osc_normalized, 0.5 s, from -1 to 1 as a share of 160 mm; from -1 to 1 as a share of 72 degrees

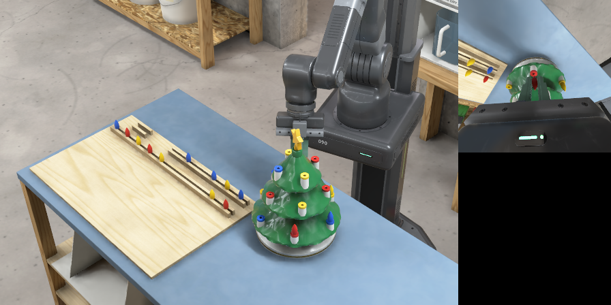R 470 -7 125, 31 13 -94, -39 92 0, 11. Base. Camera 1756 582 1298, -67 -41 -63, -49 87 -4

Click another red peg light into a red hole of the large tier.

[0.018, 0.003, -0.020, 0.000, 0.000, 0.000, 1.00, 0.000, 0.000, 0.000]
